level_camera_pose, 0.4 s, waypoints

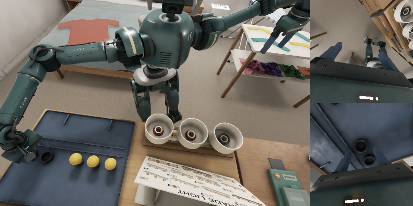R -449 661 189, 0 100 1, -37 1 -93, 68. L 531 335 561, 0 100 0, -89 0 -46, 110. Base. Camera 736, 5 81 58, 100 -7 0
R388665297500600501463501407068 L633584390500600500411500454110 B500500500

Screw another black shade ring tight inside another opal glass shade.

R388678298500600501463501407068
